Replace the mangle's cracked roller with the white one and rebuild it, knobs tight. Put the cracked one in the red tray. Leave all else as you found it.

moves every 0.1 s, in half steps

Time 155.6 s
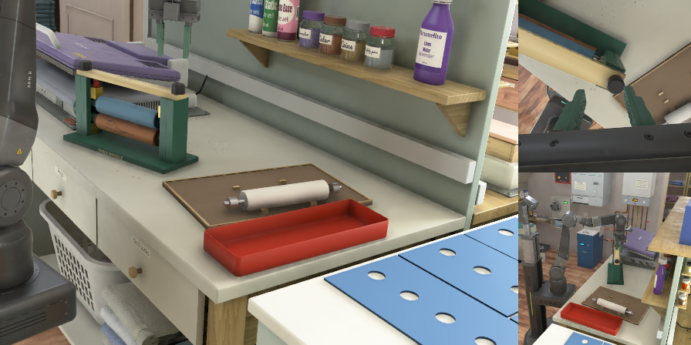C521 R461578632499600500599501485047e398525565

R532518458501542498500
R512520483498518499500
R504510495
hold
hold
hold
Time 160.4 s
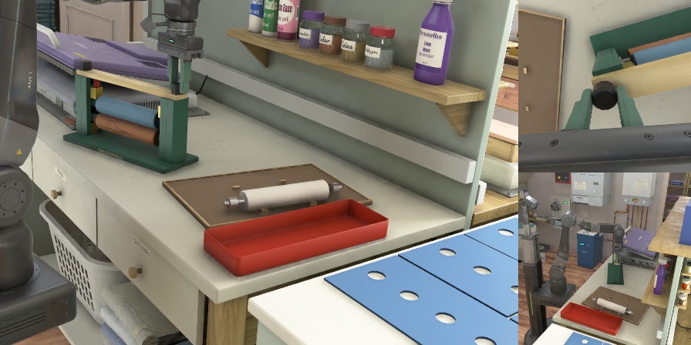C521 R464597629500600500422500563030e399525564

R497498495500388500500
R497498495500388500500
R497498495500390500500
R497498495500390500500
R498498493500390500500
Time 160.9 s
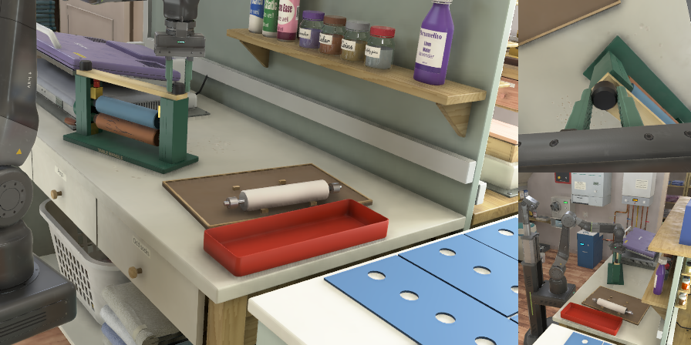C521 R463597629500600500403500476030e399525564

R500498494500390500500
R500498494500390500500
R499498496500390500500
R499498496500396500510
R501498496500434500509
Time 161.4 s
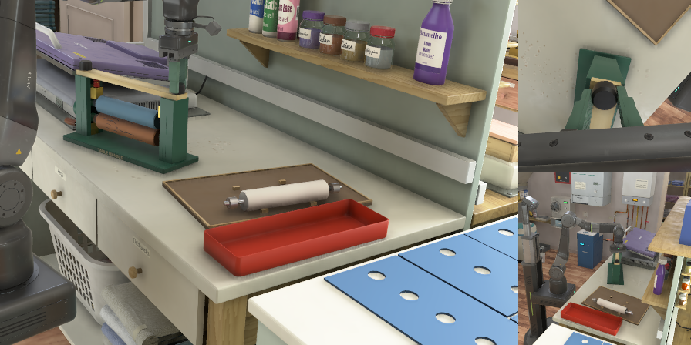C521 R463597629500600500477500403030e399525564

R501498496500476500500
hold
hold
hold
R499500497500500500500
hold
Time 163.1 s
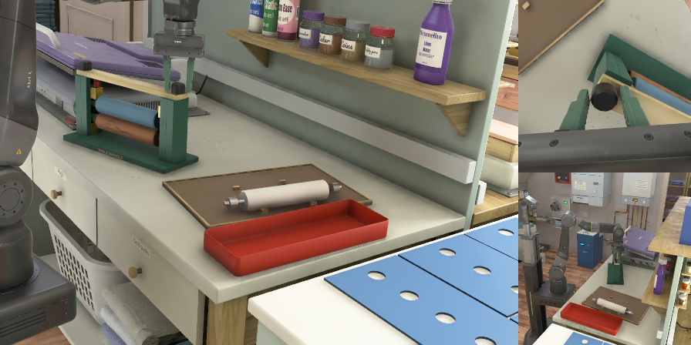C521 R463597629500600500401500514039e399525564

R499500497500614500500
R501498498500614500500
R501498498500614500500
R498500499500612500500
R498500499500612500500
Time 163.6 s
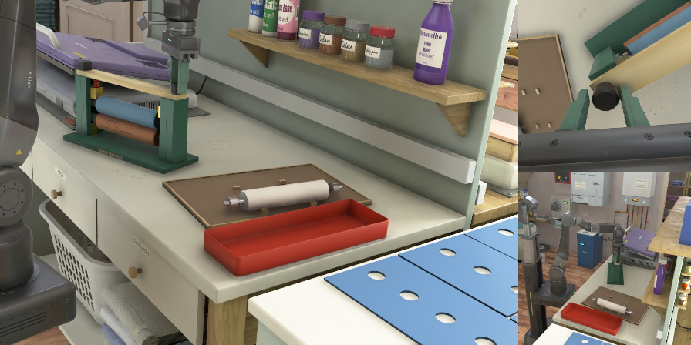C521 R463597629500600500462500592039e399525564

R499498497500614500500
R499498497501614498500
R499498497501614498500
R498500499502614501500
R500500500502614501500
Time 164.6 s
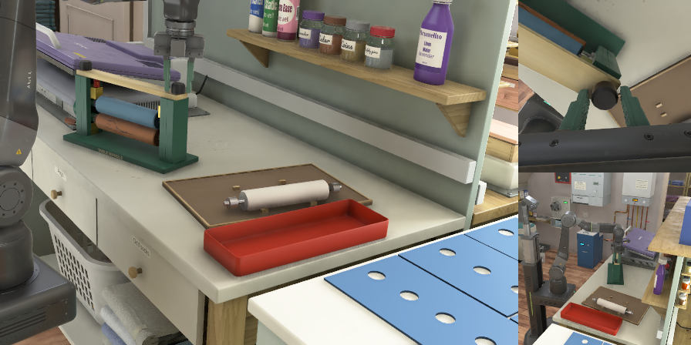C521 R463597629500600500600500501039e399525564

hold
R499498497500500500461
hold
hold
hold
hold
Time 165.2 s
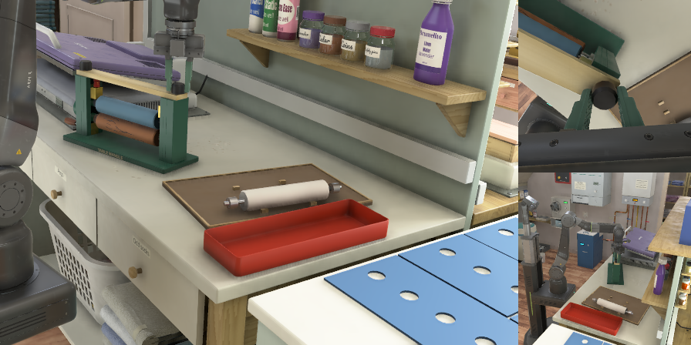C521 R463597629500600500600500499030e399525564

hold
R498500499500492500500
R498500499500454500500
R498500499500414500500
R498500499500394500500
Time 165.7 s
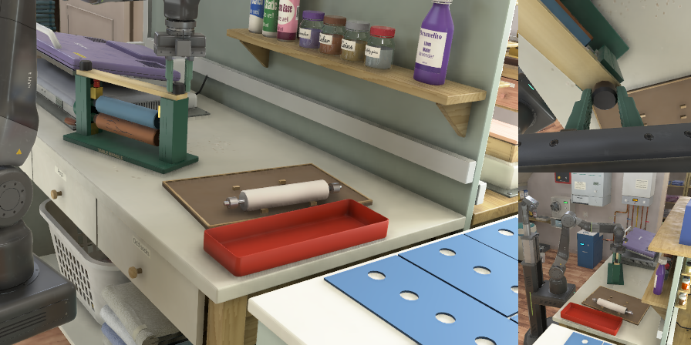C521 R464597629500600500592500540030e399525564

R498500499500390500500
R498500499500390500500
R496500499500390500500
R497500497500390500500
R497500497500390500500
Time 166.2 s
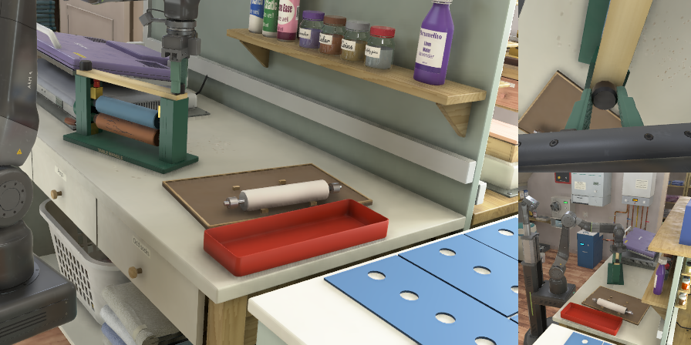C521 R464597629500600500515500599030e399525564

R497500497500390500500
R497500497500390500500
R497500497500390500500
R497500497500390500500
R497500495500390500500
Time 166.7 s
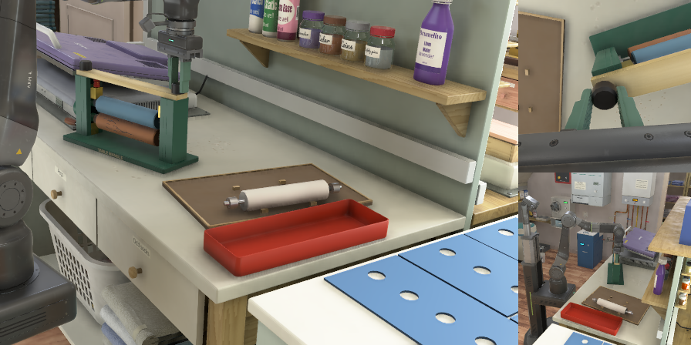C521 R464597629501600500424500565030e399525564

R497500495500388500500
R497500495500388500500
R497500495500390500500
R497500495498390499500
R497500495498390499500
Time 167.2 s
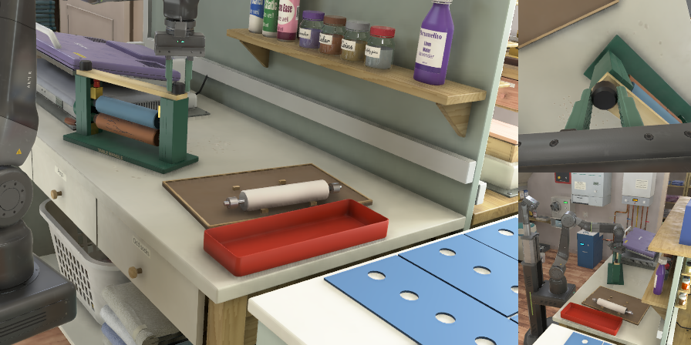C521 R463597629500600500405500470030e399525563

R499500496498390499500
R500500494500390500500
R500500494500390500500
R499500496500390500500
R499500496498390499500
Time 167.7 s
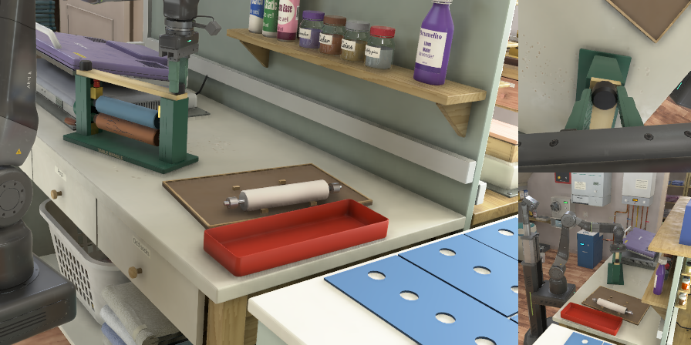C521 R463596629500600500475500403030e399525563

R501500496500396500510
R501500496500434500509
hold
hold
R501498498501508498500
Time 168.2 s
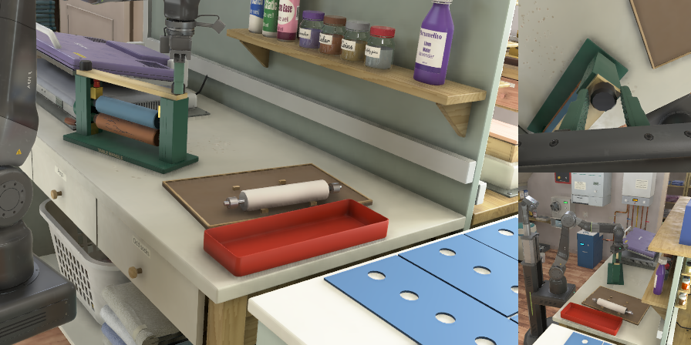C521 R464597629500600500514500401039e399525564

R499498497500546500500
R498498499500588500500
R498500499500610500500
R498498499500614500500
R499498497500614500500
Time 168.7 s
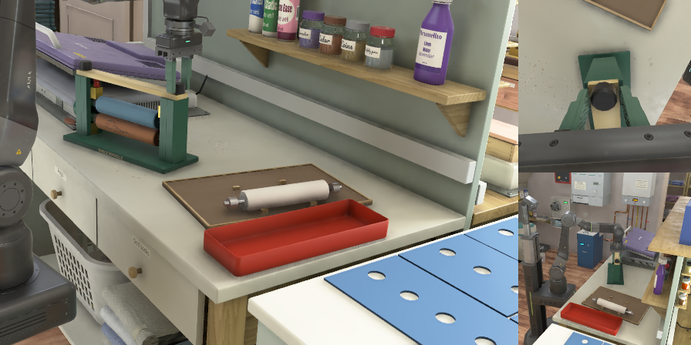C521 R463596629500600500435500424039e399525563

R499498497500614500500
R499500497500612500500
R500500500500612500500
R500500500500614500500
R498498499500614500500
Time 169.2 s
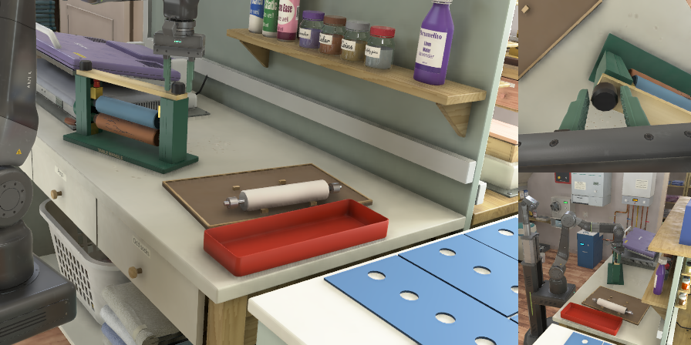C521 R463597629500600500402500518039e399525564

R499498497500614500500
R499498497502614501500
R499500497502614501500
R499500497500614500500
R500500500500614500500
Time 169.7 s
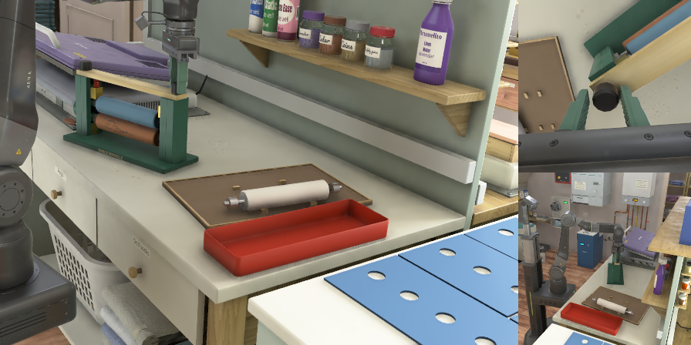C521 R463597629500600500466500594039e399525563

R500498500500614500500
R499498497500612500500
R499498497502612501500
R498500499502614501500
R498500499500614500500
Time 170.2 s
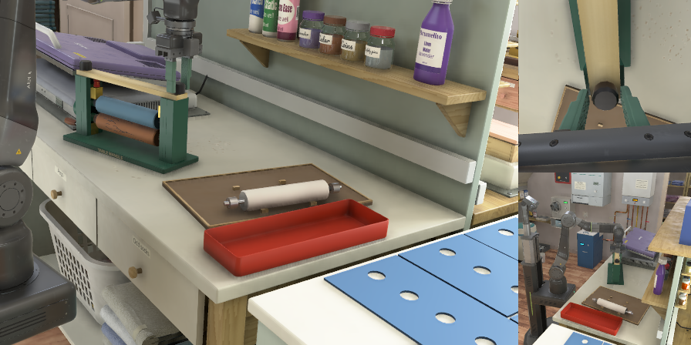C521 R463597629500600500564500576039e399525563

R498500499500614500500
R501498498500606500500
R501498498500568500500
hold
hold
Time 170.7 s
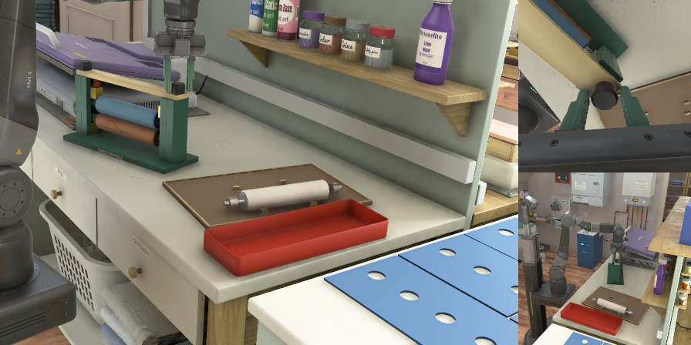C521 R463597629500600500597500525039e399525564

R499498497500500500461
hold
hold
R498500499
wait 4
R498500499500454500500
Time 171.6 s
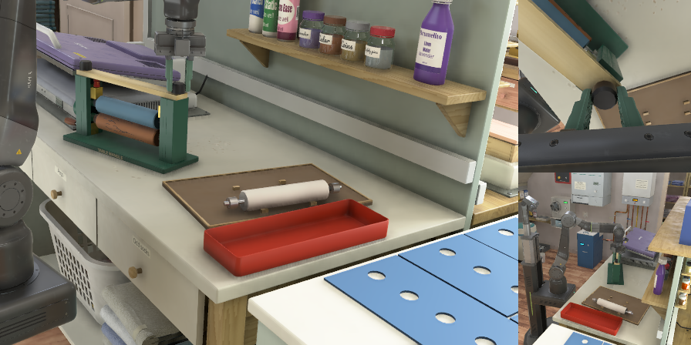C521 R464596629500600500597500525030e399525564

R498500499500410500500
R498500499500390500500
R498500499500388500500
R496500499500388500500
R496500499500388500500
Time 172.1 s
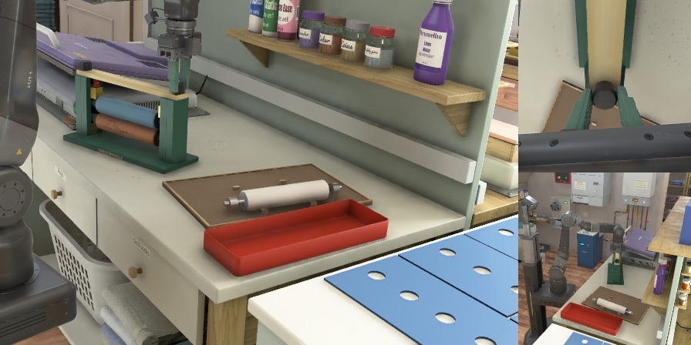C521 R464596629500600500538500592030e399525564

R497500497500388500500
R497500497500388500500
R497500497500390500500
R495500496500390500500
R495500496500388500500
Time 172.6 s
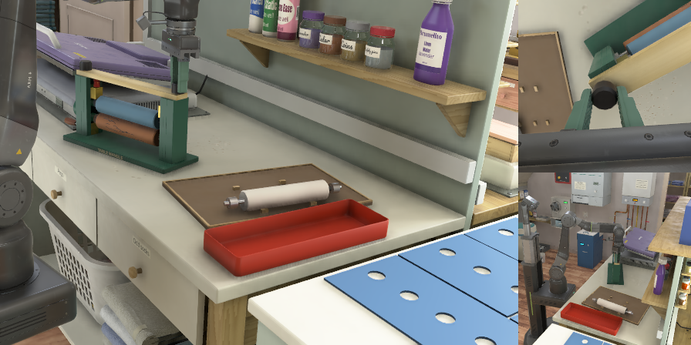C521 R464596629500600500442500582030e399525564

R496500494500388500500
R497500495500388500500
R497500495498388499500
R497500495498388499500
R497500495498388499500
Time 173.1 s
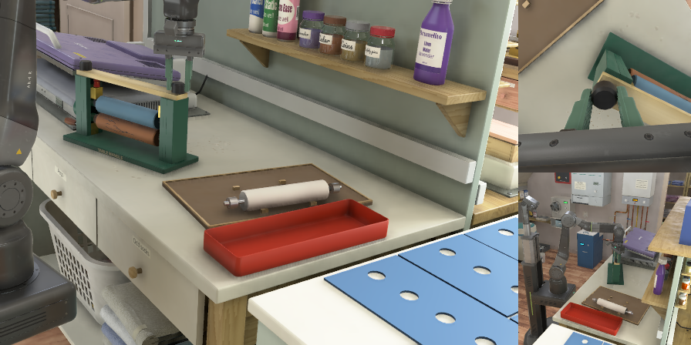C521 R463596629500600501400500494030e399525563

R498500493498388499500
R500500494498388499500
R500500494498388499500
R500498494500390500500
R499498496500390500500
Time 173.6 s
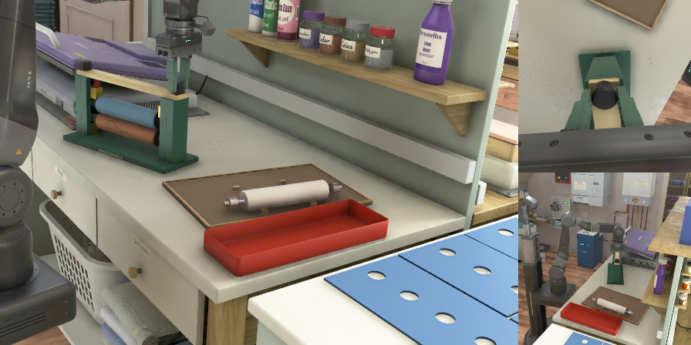C521 R463596629500600501453500412030e399525563

R501498496499388497500
R501498496501388498500
R501498496500396500510
R501498496500434500509
hold
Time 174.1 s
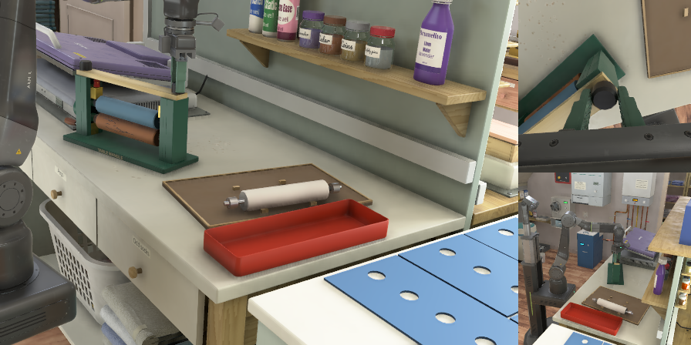C521 R463596629500600500539500408040e399525564

hold
R498500499501508498500
R498500499501546498500
R499498497500588500500
R501498498499610502500
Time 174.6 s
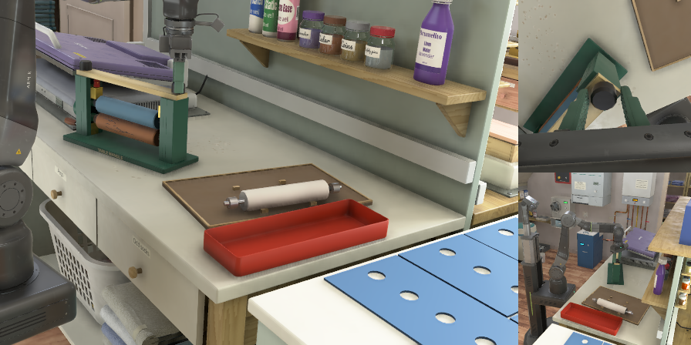C521 R463596629500600500509500400039e399525563

R500500500500614500500
R498500499500614500500
R499498497500614500500
R499498497500614500500
R498500499500612500500
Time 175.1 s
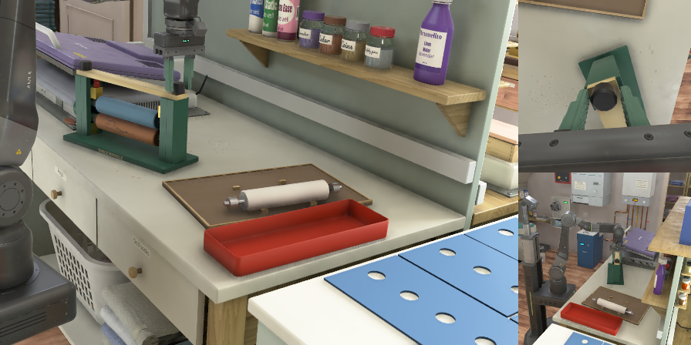C521 R463596629500600500418500443039e399525563

R498500499500612500500
R501500498500614500500
R501498498500614500500
R499498497500614500500
R498498499500614500500
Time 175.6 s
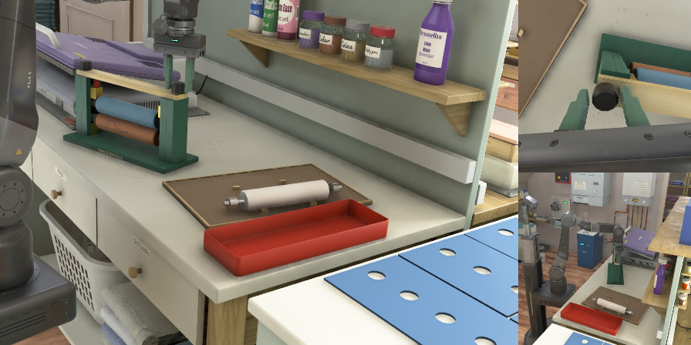C521 R463596629500600500409500542039e399525563

R498500499500614500500
R498500499502614501500
R499500497502614501500
R499498497500614500500
R501498498500612500500
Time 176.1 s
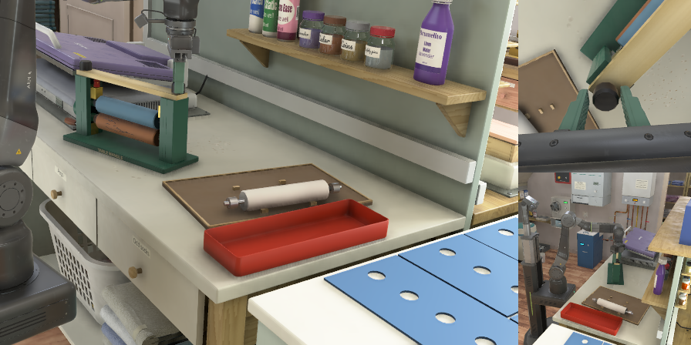C521 R463596629500600500491500600039e399525563

R500498500500612500500
R498498499500614500500
R498500499500614500500
R499500497500606500500
R501500498500568500500
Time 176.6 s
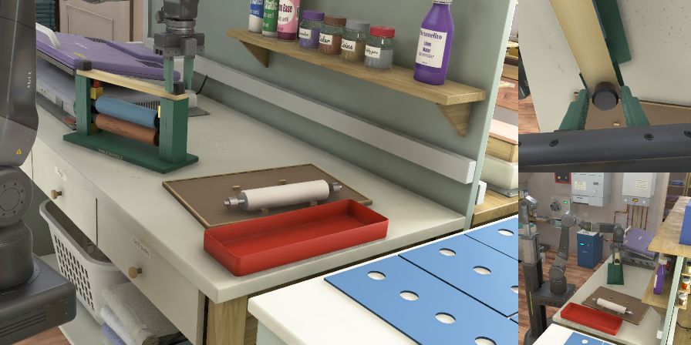C521 R463596629500600500580500560039e399525564

hold
hold
R499498497500500500461
hold
hold
hold
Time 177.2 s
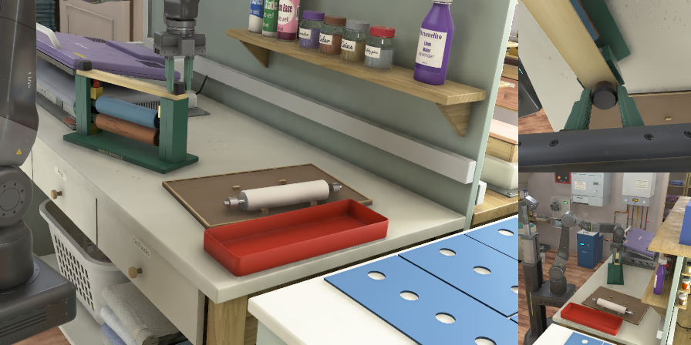C521 R464596629500600500587500550031e399525564

hold
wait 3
R498498499500454500500
R498498499500410500500
R496498499502392501500
R496498499502390501500
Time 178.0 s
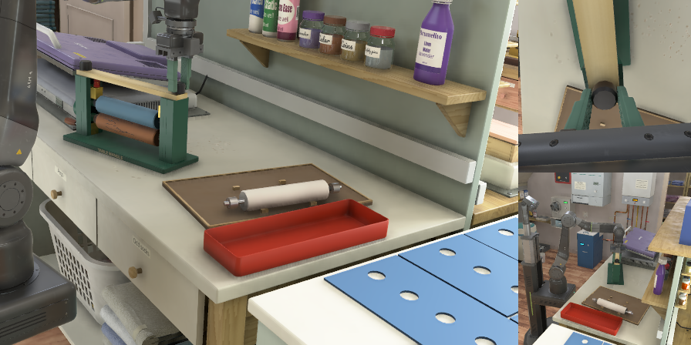C521 R464596629500600500550500586031e399525564

R497498497500388500500
R497498497500390500500
R497498497500390500500
R497498497500390500500
R497498497500390500500
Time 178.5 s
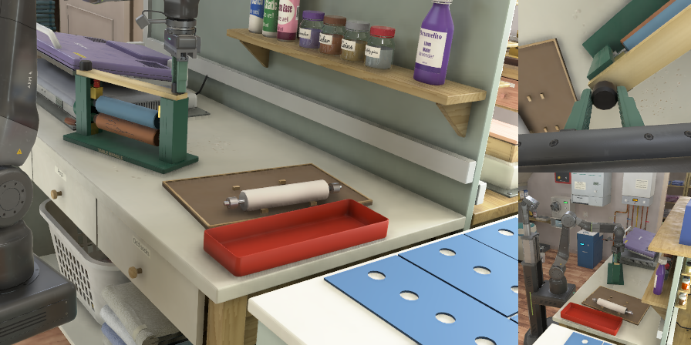C521 R464596629500600500453500588031e399525564

R497498495500390500500
R497498495500388500500
R497498495500388500500
R497498495500390500500
R497496495499390502500
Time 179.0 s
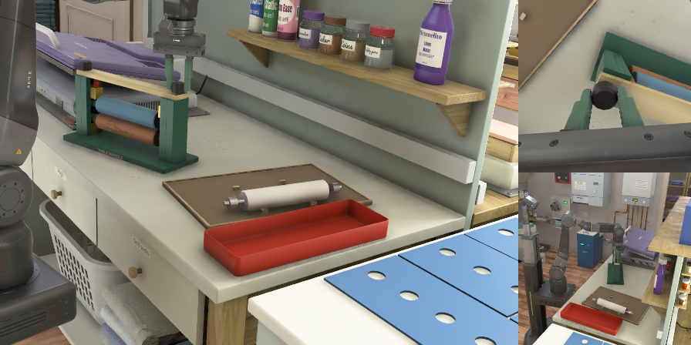C521 R464596629501600500400501506031e399525563

R497496495499390502500
R497496495500390500500
R500496494500390500500
R500496494498390499500
R500496494498390499500
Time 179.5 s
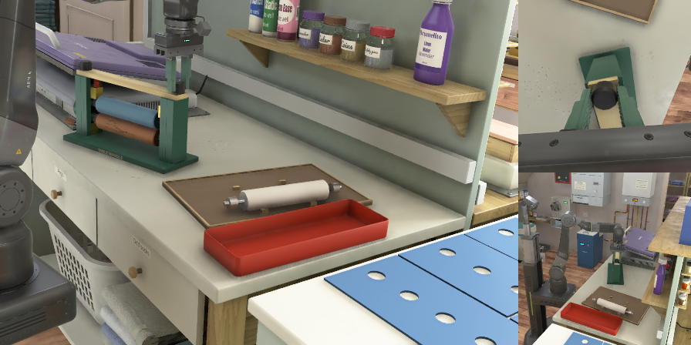C521 R463596629500600501442501419031e399525563

R499496496498390499500
R501496496498390499500
R501496496498390499500
R501496496498390499500
R501496498500396500500
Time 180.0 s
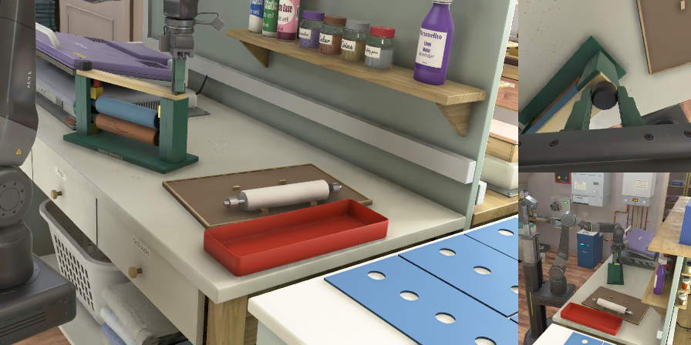C521 R463596629500600500538500407031e399525564

R501496498500434500500
R501494498501476498500
R499494497
hold
hold
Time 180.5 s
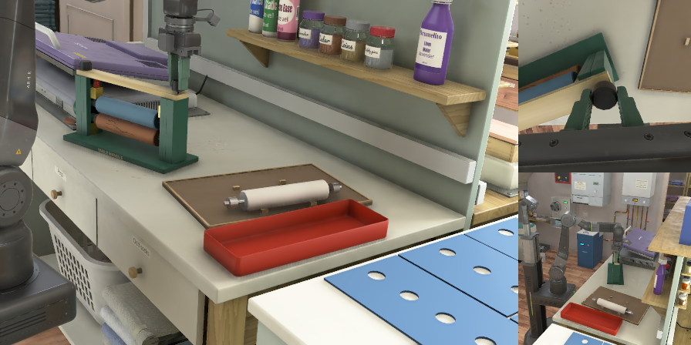C521 R463595629500600500563500422031e399525563

hold
R499480497
R497462497500502500500
R493454489500516500500
R486460479500536500500
R476478465500562500500
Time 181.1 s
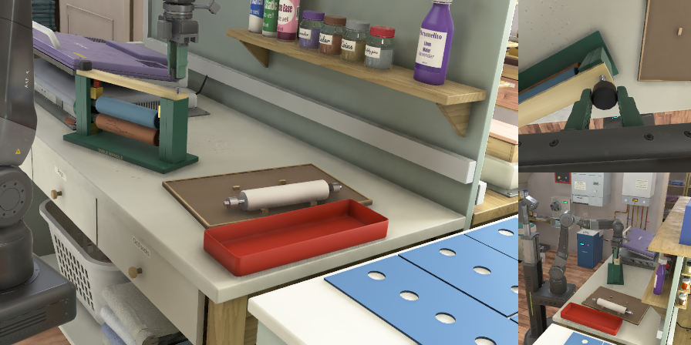C521 R462587627501600500553500415031e397524561

R467496452500586500500
R464514448500600500500
R465526451500604500500
R471544459499606502500
R476560465499608502500
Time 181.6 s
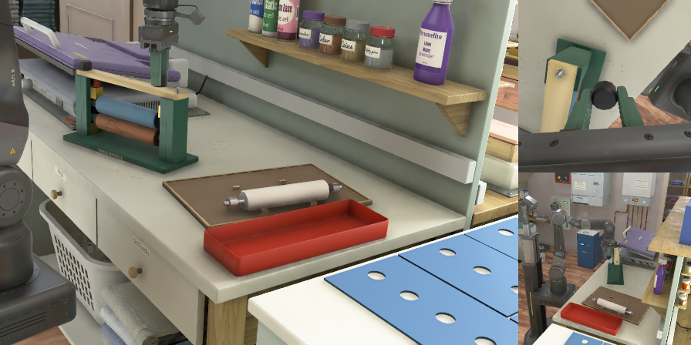C521 R454592615500600500467500405031e389522549

R481572473500608500500
R483578475500606500500
R484582478500606500500
R484582478500608500500
R484582478500608500500
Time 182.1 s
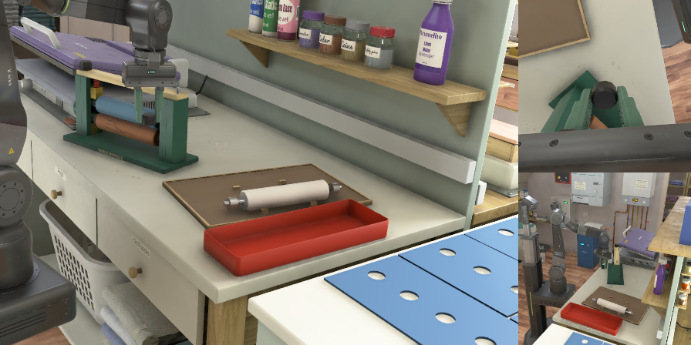C521 R449613608500600500403500475031e388522547

R486582479500606500500
R486588479500600500500
R487590481500590500500
R491576489500558500500
R496554494500526500500
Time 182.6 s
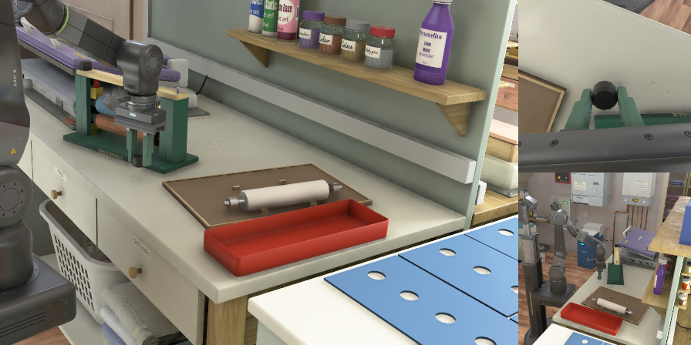C521 R446635603500600500416500553031e391523552

R499528497501508498500
R500510500
R500500500500500500500
hold
hold
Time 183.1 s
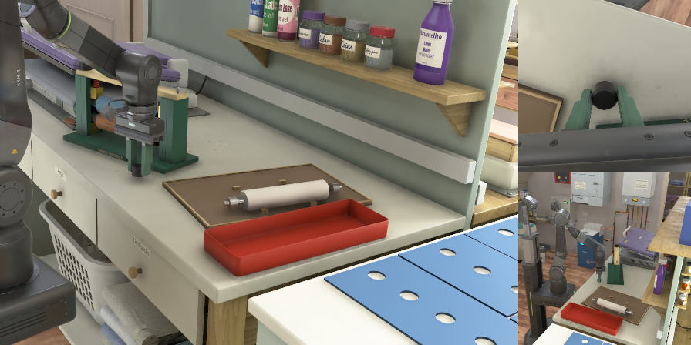C521 R446639603500600500418500557031e393523554

R500502500
R500506500
R500508500
R500508500
R498508499
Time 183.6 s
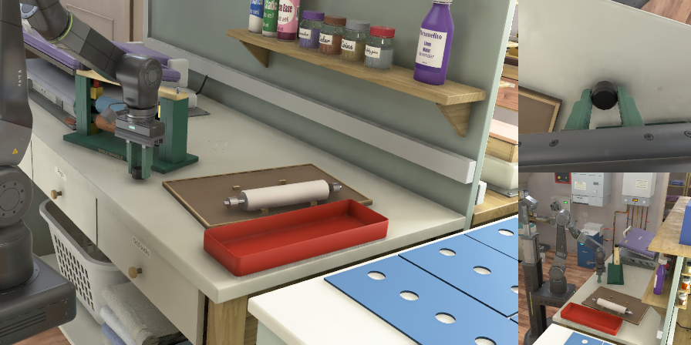C521 R446641603500600500418500557031e393523555

R498508499
R500508500
R500508500
R501506498
hold
hold
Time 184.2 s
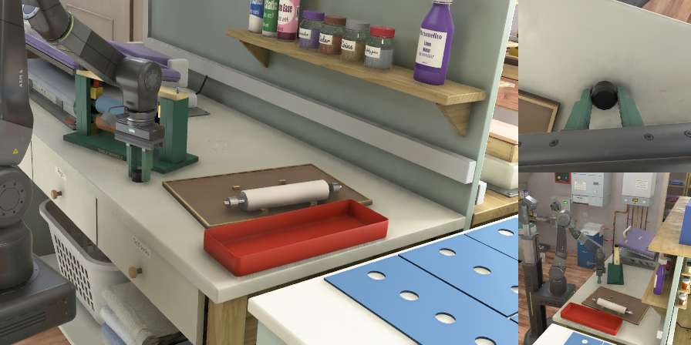C521 R446643604500600500418500557031e394523557

R500500500
hold
hold
hold
R500500500500500500517
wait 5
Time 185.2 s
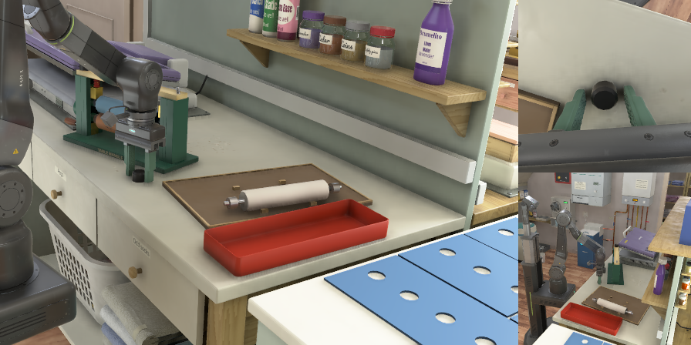C521 R446643604500600500418500557048e394523557

R499476497
R498448499
R495414503502504501500
R489392513500514500500
R473390538500536500500
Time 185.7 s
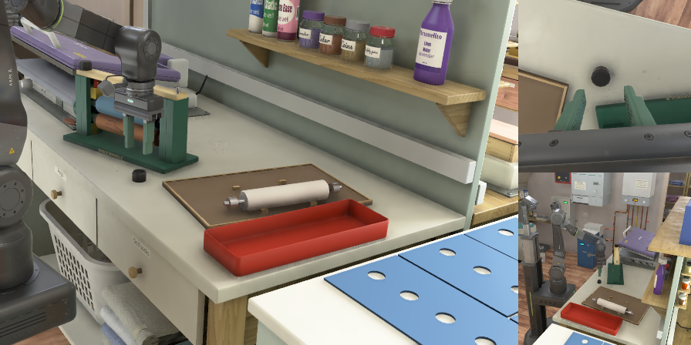C521 R444623606500600500422500563048e388522548

R456404566500558500500
R446416583499574502500
R441422590499580502500
R439424592500582500500
R439426592500584500500
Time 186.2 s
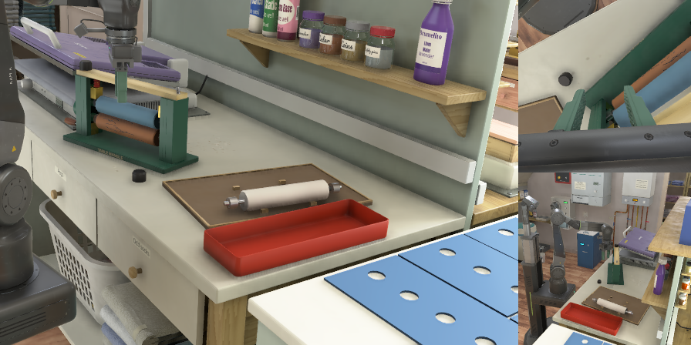C521 R429601628501600500480500598048e386522547

R438428594502586501500
R437434597501588503500
R434444601501590503500
R431458604502594501500
R428472607500600500500
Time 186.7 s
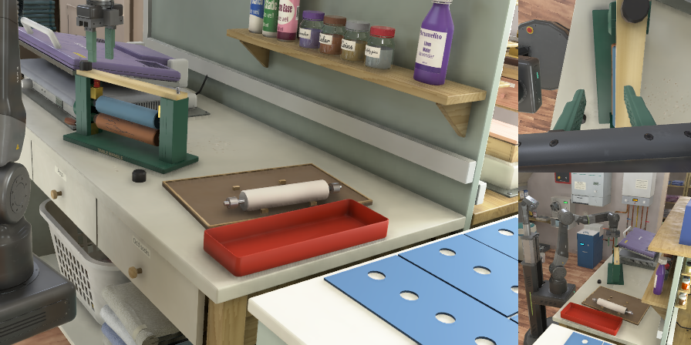C521 R412586654500600500559500581048e387524563

R428486607500600500500
R438510594502586501500
R451532573502568501500
R473548539502540501500
R492554512
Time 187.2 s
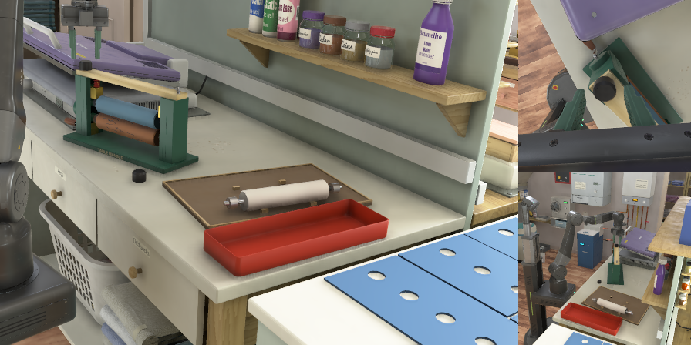C521 R399593673500600500594500533048e384529582

R501538496502502501500
R501520496502500501460
R501506498500500500460
R501502498500500500460
hold
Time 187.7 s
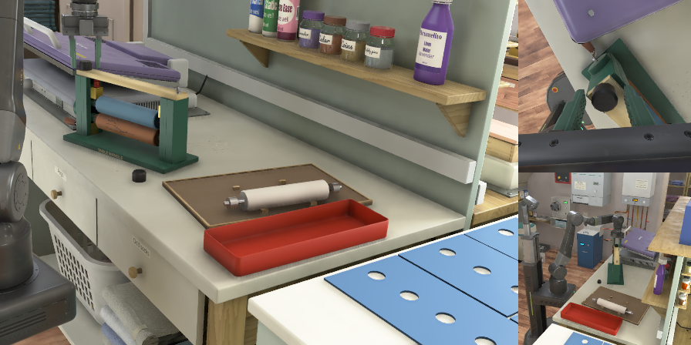C521 R399597673500600500594500533042e384530582

R501498496
R501498496500500500469
hold
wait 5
R501498496500456500500
R501498496500410500500
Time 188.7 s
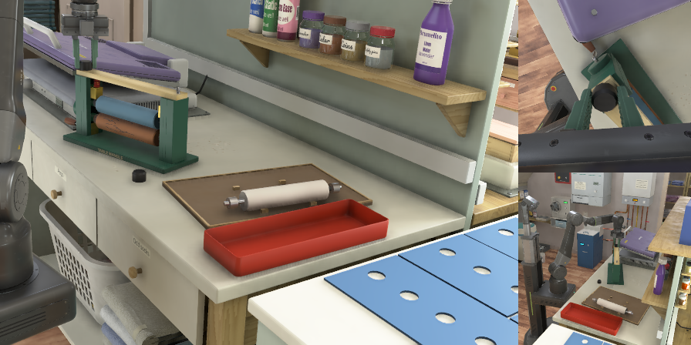C521 R399597673500600500590500543030e384529582

R501498496500390500500
R501498496500388500500
R503498497500388500500
R503498497500388500500
R503498499500388500500
